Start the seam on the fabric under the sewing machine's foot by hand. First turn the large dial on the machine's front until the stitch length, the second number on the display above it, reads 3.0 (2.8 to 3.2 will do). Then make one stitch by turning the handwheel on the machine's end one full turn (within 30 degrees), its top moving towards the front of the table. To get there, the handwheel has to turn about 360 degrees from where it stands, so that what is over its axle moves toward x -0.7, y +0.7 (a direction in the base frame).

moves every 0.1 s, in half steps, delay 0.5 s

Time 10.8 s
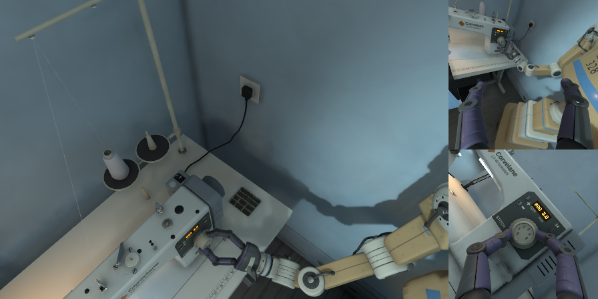C555 R480695311409469527541422548034t500475646i500526646e595688299 L526644195499541591588456520126t500575646i500426647e575613097

R538486499498490508500t500492500i500510500
R554476511492478516500t500478499i500521500
R561462534483460525500t500465498i500530500
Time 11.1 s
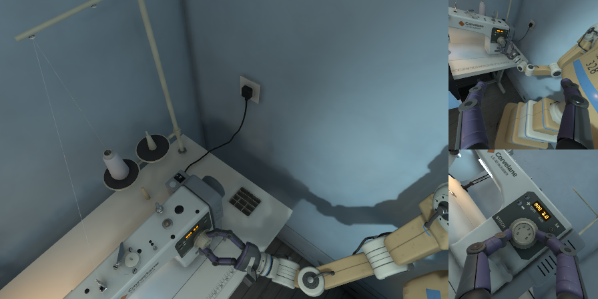C555 R480695311409469527541423548035t500474646i500526646e595688299 L526644195499541591588456520126t500575646i500426647e575613097

R559454557474444528500t500475499i500524500e542482605
R548454571466434526500t500489500
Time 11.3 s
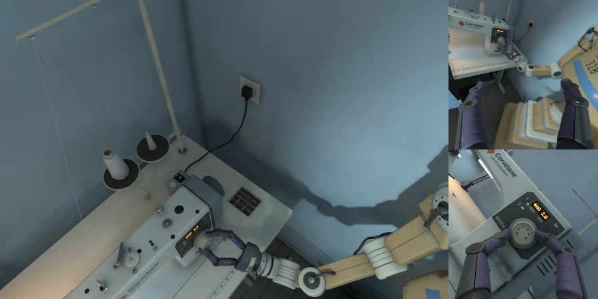C555 R481695311409468527541423548038t500472646i500527646e595688299 L526644195499541591588456520126t500575646i500426647e575613097

R537456578462430521500
R522464588459428518500
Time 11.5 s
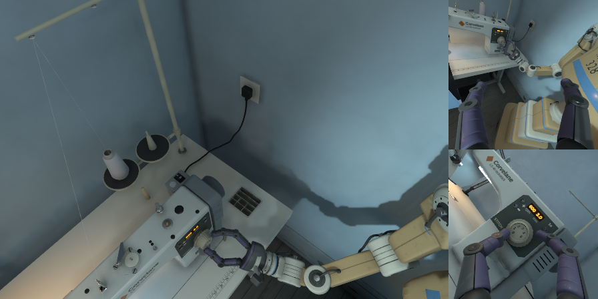C555 R486693311409465523542425552048t500467646i500532646e599689301 L526644195499540591588456520126t500575646i500426647e575613097

R508476591457426509500
R488492591457426490500
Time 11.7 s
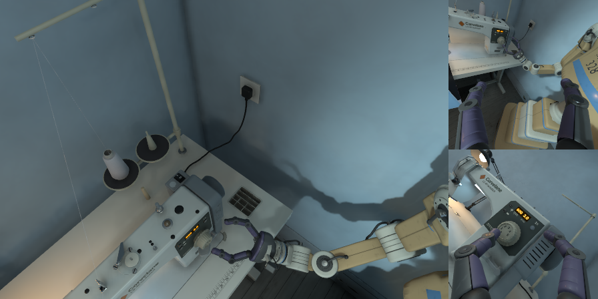C555 R493688315410458510538434564088t500444646i500550647e605688309 L526644195499540591588457520126t500575646i500426647e575613097

R471502587460430474500
R466508568468442455500
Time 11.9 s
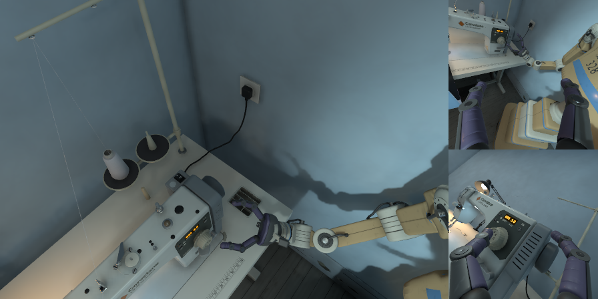C555 R498683322414450494525446581102t500439646i500558647e609685321 L526644195499541591588457520126t500575646i500426647e575613097

R467512548477448442500
R474510528486454438500
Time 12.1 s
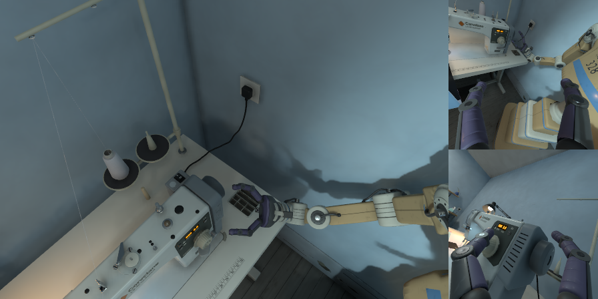C555 R500680331420443479504461592102t500440646i500558647e606682329 L526644195499541591588457520126t500575646i500426647e575613097

R477506519491458437500
R480502509494464440500
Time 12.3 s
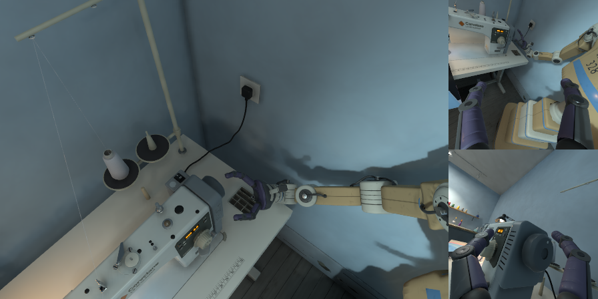C555 R498680341425443466475477594102t500440646i500558647e598679336 L526644195499541591588456521126t500575646i500426647e575613097

R484498507495468446500
R487496499501472456500
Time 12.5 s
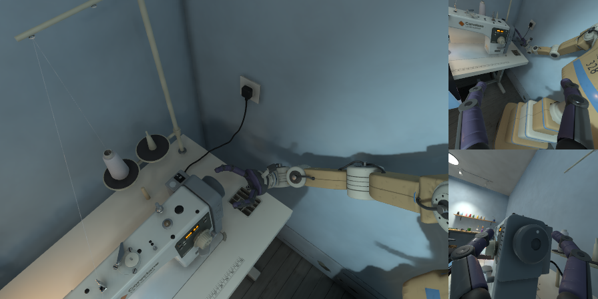C555 R494682348424453456452494588102t500440646i500559647e589672344 L526644196499541591588456521126t500575646i500426647e575613097

R486494492503478467500
R488494488502486480500
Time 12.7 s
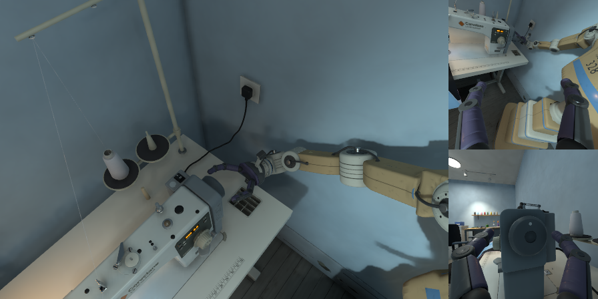C555 R491683350423468444439511578102t500440646i500559647e583665351 L526644196499541591588457521126t500575646i500426647e575613097

R489494487502494489500
R496496488
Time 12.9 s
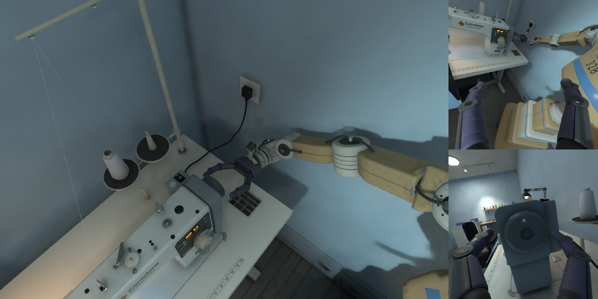C555 R488684351426483435433528569102t500440646i500559647e577657355 L526644196499541591588457521126t500575646i500426647e575613097

hold
hold
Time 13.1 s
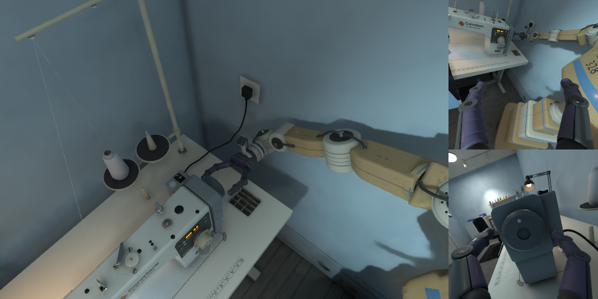C555 R487684351431494428432538562102t500440646i500559647e570651356 L526644196499541591588456521126t500575646i500426647e575613097

hold
hold
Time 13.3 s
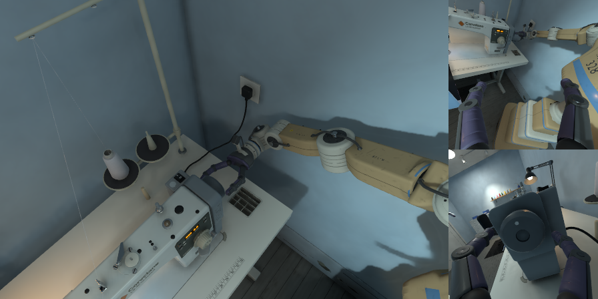C555 R485684350434498425432542559102t500440646i500559647e566649354 L526644196499541591588456520126t500575646i500426647e575613097

hold
R504494493
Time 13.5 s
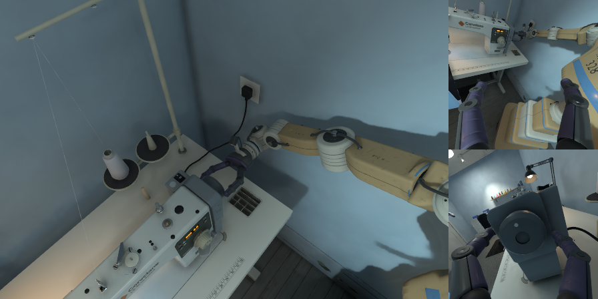C555 R485684349434499425432543559102t500440646i500559647e566649355 L526644196499541591588457521126t500575646i500426647e575613097

R502494492
R503494495500498500500
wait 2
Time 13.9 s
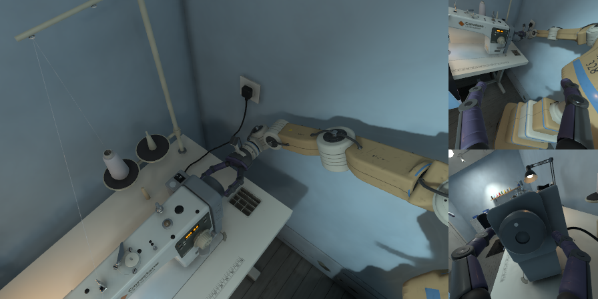C555 R485684349434499425432543559102t500440646i500559647e566649355 L526644196499541591588457521126t500575646i500426647e575613097

Rt500506500i500496500
R504496498502500501500t500515500i500488500
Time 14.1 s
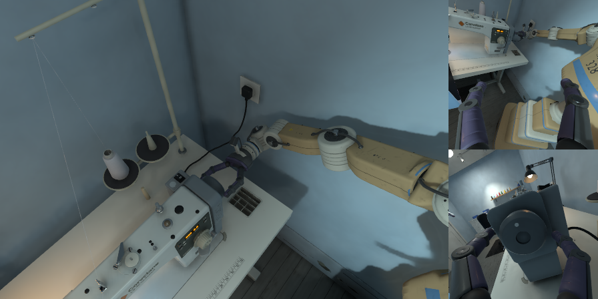C555 R485684349434499425432543560102t500440646i500559647e567648355 L526644196499541591588456520126t500575646i500426647e575613097

Rt500513500i500488500e491498495
Ri500488500
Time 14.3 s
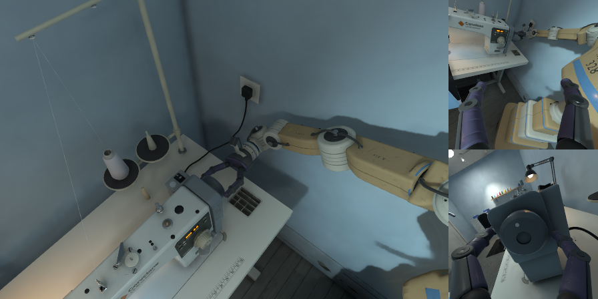C555 R485684349435500424432543559102t500440646i500559647e566648355 L526644196499541591588457521126t500575646i500426647e575613097

Rt500503500i500490500
Rt500495500i500494500
Rt500505500i500480498
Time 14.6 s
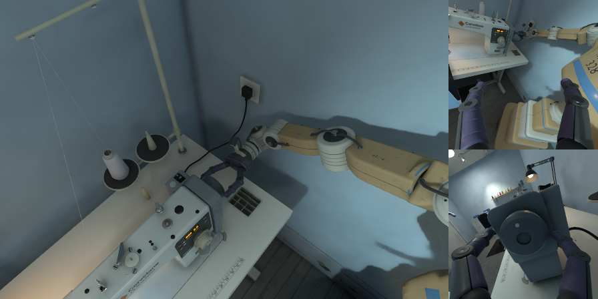C555 R485684349435500424432543559100t500441646i500558647e566648355 L526644196499541591588456520126t500575646i500426647e575613097

R503496495501500503500t500516499i500467494
R505494496508500510500t500521498i500462492
